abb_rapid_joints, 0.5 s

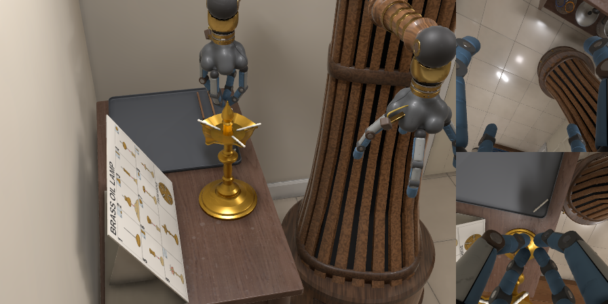R joints -37 -45 52 130 34 -97 -75, 277 -475 234, 0 0 -100, 25 97 0, 15, tips 0 -17 179, 17 0 179, 0 17 179, -17 0 179. L joints -89 46 91 107 -47 -101 76, 533 -12 290, 0 0 -100, 0 -100 0, 195, tips 0 110 179, 110 0 179, 0 -110 179, -110 0 179. Torso joints 697. Base. Camera 1589 -261 1134, -76 -12 -63, -15 99 0
T_ROB_R: MoveAbsJ [-37.3,-45.3,51.9,130.3,34.0,-96.7,-75.4], vmax, fine, tool0;
T_ROB_R: g_MoveTo 15.0;
T_ROB_R: Set_thumb [0.0,-17.4,179.1];
T_ROB_R: Set_index [17.3,-0.1,179.0];
T_ROB_R: Set_middle [0.1,17.2,178.7];
T_ROB_R: Set_ring [-17.4,0.2,178.5];
T_ROB_L: MoveAbsJ [-89.2,46.1,91.3,106.9,-47.1,-100.8,75.9], vmax, fine, tool0;
T_ROB_L: g_MoveTo 195.4;
T_ROB_L: Set_thumb [0.0,109.7,178.9];
T_ROB_L: Set_index [109.8,0.0,178.8];
T_ROB_L: Set_middle [0.0,-109.8,178.8];
T_ROB_L: Set_ring [-109.8,0.0,178.8];
Set_torso [697.0];
Set_base [0.0,0.0,0.0];

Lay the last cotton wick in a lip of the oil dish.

T_ROB_R: MoveAbsJ [-21.1,-36.3,38.7,114.7,21.7,-85.3,-48.1], vmax, fine, tool0;
T_ROB_R: Set_thumb [0.0,-16.8,179.1];
T_ROB_R: Set_index [17.4,0.0,178.9];
T_ROB_R: Set_middle [0.4,17.5,178.5];
T_ROB_R: Set_ring [-17.5,0.2,178.5];
T_ROB_L: MoveAbsJ [-89.2,46.1,91.3,106.9,-47.1,-100.7,76.0], vmax, fine, tool0;
Set_base [0.1,0.0,0.0];
